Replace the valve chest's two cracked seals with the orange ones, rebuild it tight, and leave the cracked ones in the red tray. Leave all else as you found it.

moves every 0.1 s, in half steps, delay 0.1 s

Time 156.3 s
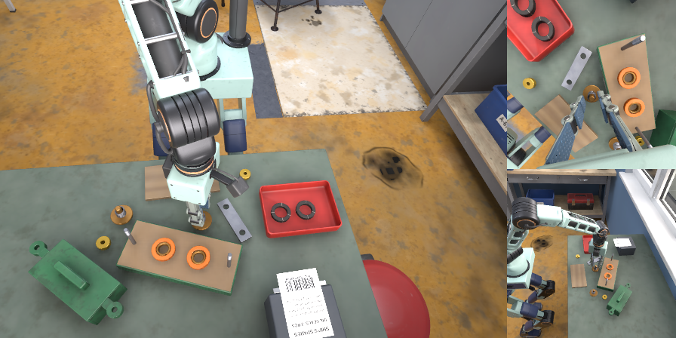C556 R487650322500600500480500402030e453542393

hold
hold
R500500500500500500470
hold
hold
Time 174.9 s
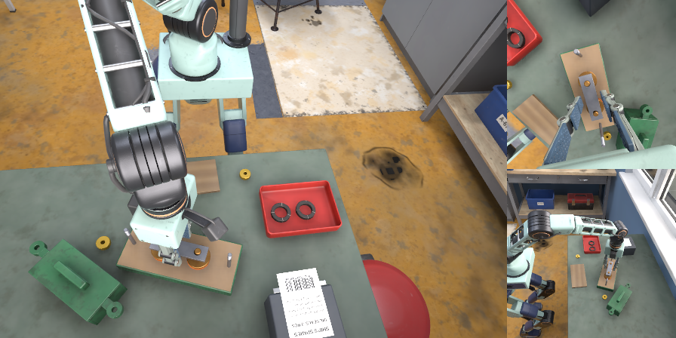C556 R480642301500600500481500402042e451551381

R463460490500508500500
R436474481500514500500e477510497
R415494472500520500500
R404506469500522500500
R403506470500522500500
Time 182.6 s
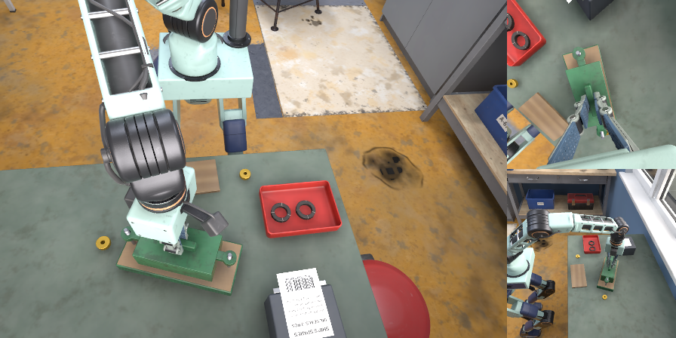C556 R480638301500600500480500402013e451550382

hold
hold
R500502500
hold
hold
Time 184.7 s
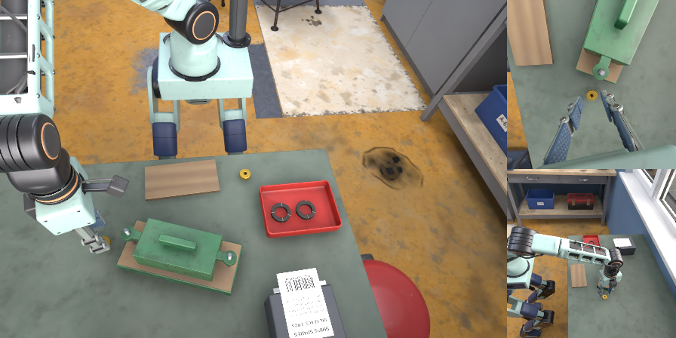C556 R440650308500600500541500409042e429554391

hold
hold
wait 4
R501500498
hold
hold
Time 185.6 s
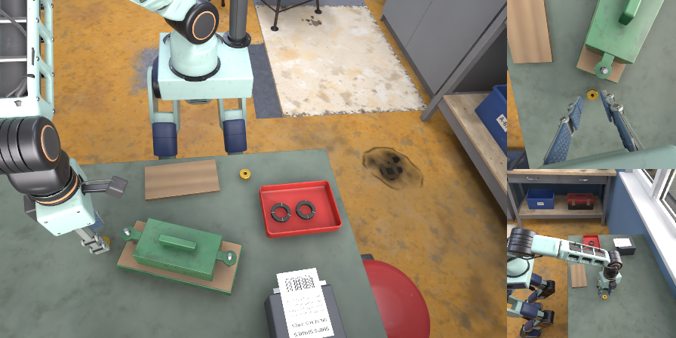C556 R439651308500600500542500409042e429554391

hold
R499510497
R499520497
R499528497
R498528499
R500526500
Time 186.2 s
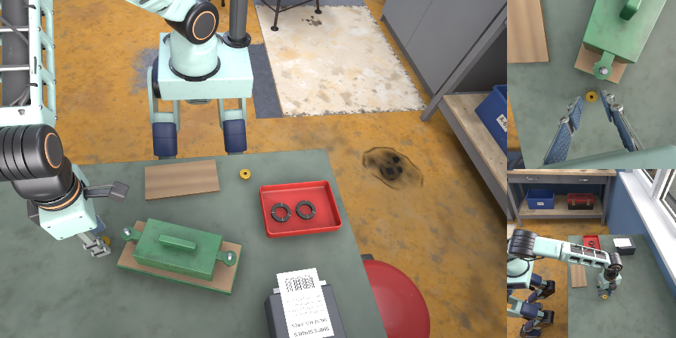C556 R439654307500600500542500409042e428556389

R500518500
R500508500
hold
R500500500500500500460
R500500500500500500460
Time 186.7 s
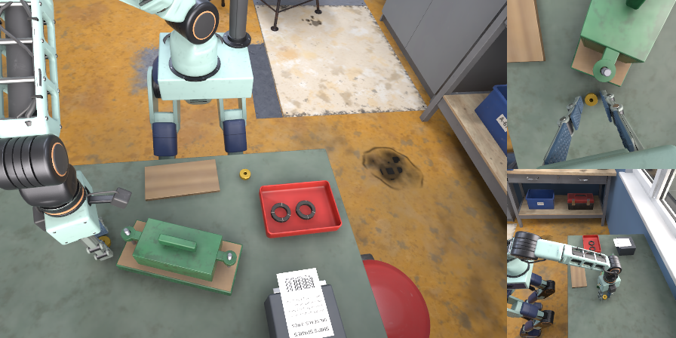C556 R439658307500600500542500409042e427557388

R500500500500500500460
hold
R500500500
hold
hold
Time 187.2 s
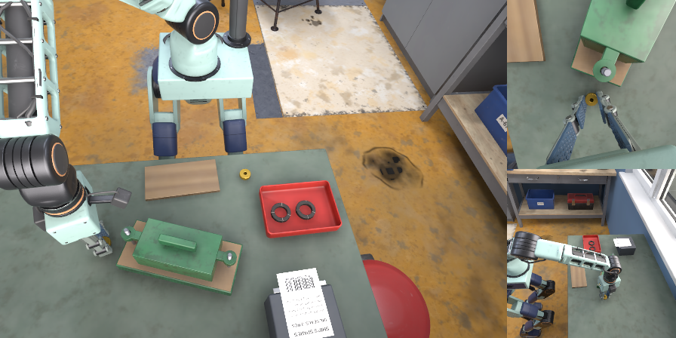C556 R439659307500600500542500409025e427557388

hold
R502484501
R504464500500496500500
R511434501500486500500
R518412500500476500500
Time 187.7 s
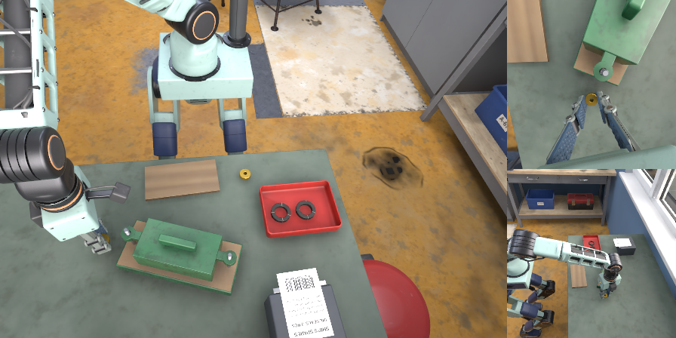C556 R440653307500600500545500410025e428556389

R524404501500472500500e511478517
R530412502502466501500
R539430502502454501500
R551446501500440500500
R553462502500436500500
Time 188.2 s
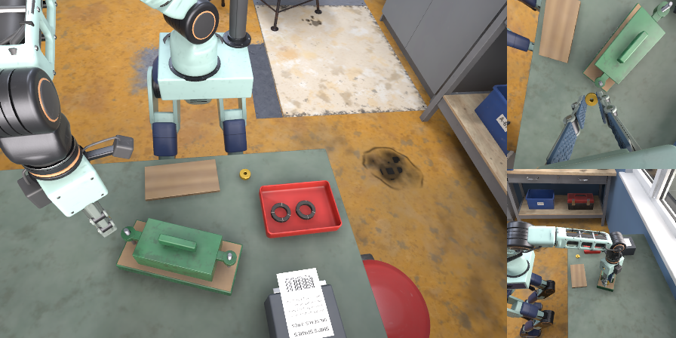C556 R449631307500600500573500431025e432550393

R551476501500442500500
R533496501500462500500
R513510500500482500500
R503512499501494498500
R502506501
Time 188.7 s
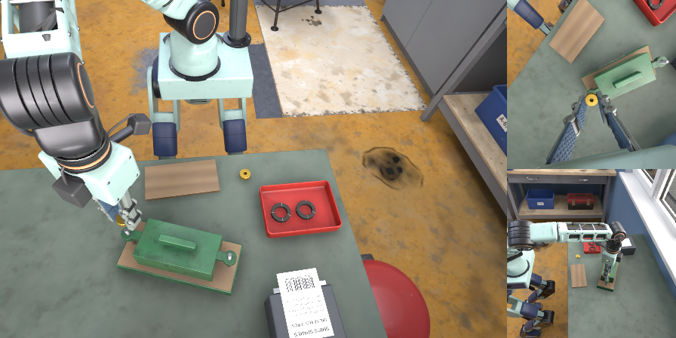C556 R457628308500600500593500463025e434550392

hold
hold
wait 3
R496508495
R493518492
R492522489
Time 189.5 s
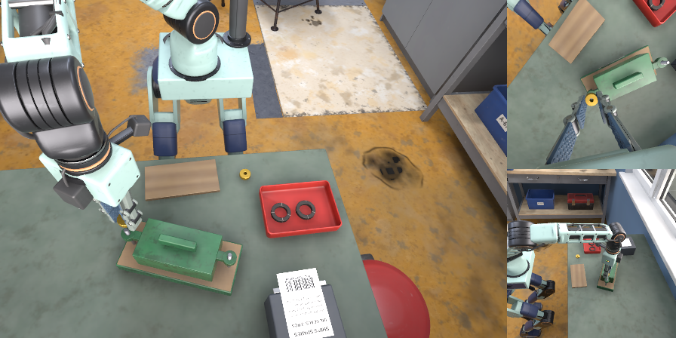C556 R457629308500600500593500463025e433550392

R494522490
R496520495
R498520499
R500516500
R500514500
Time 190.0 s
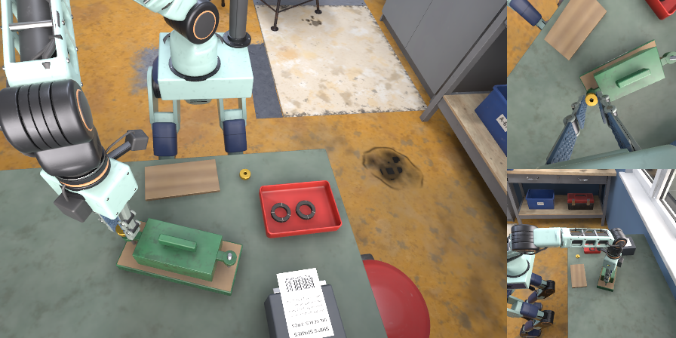C556 R456635306500600500593500463025e432553390

R500508500
hold
hold
R500504500500546500500e506496501
R500504500500592500500
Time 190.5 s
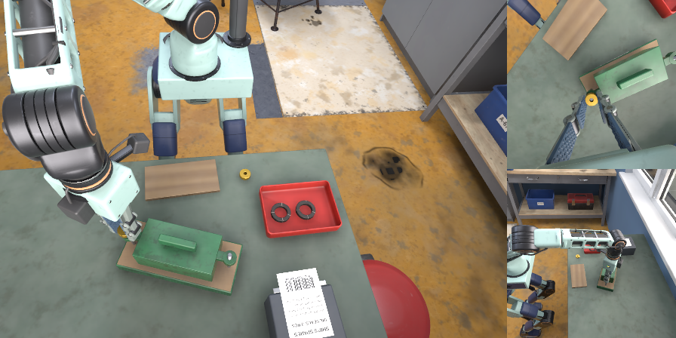C556 R456636306500600500591500459025e432553389

R500504500500610500500
R500506500500614500500
R500506500500614500500
R500506500500612500500
R499506502500612500500e523488503
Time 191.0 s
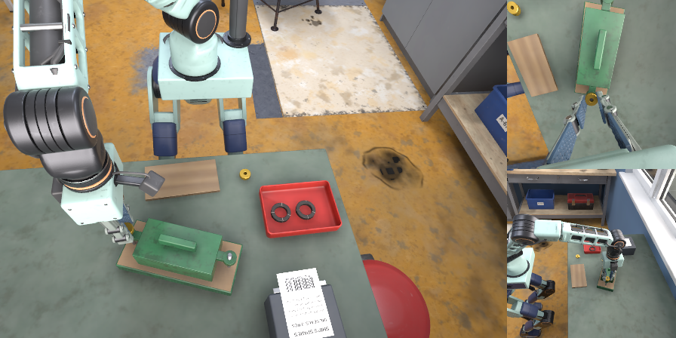C556 R456636306500600500512500401025e439548390

R501506503500612500500
R501506503501612498500
R501506503501614498500
R501506503500614500500
R503508504500614500500
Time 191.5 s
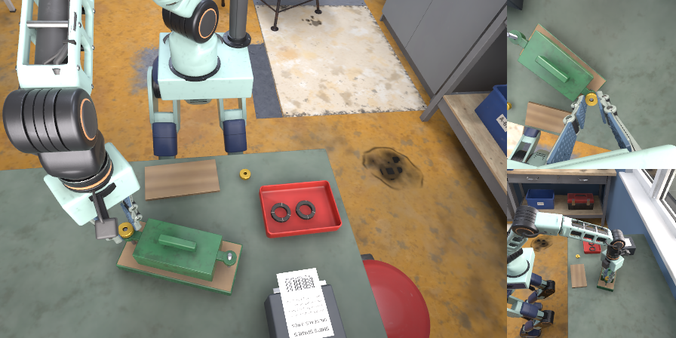C556 R456636306500600500420500440025e446545391

R503508504501612498500
R503508504501612498500e520496497
R503508504503614499500e518496496
R505508503501612498500e520496497
R505508503501612498500
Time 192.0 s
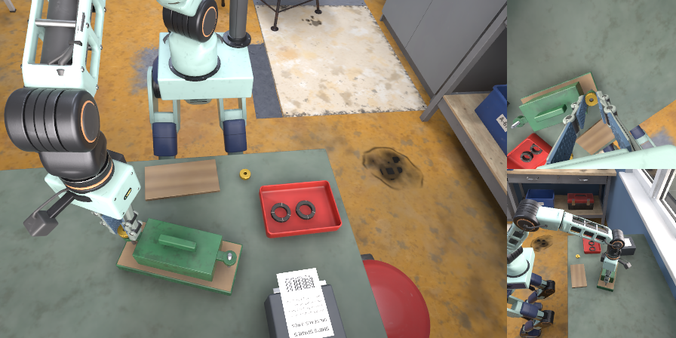C556 R456636306500600499408500539025e453543391

R505508503501612498500
R505508503501612498500
R505508503501612498500
R505508503501612498500
R505510503501612498500
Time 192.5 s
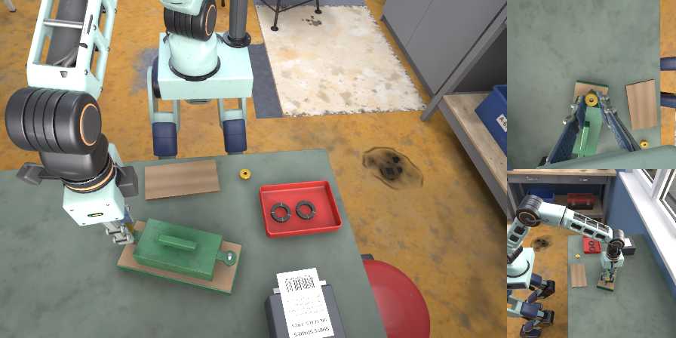C556 R456636306499600500488500599025e459542390

R506510501501612498500
R506510501500612500500e515500497
R506510501500614500500
R506510501500606500500
R506510501500572500500
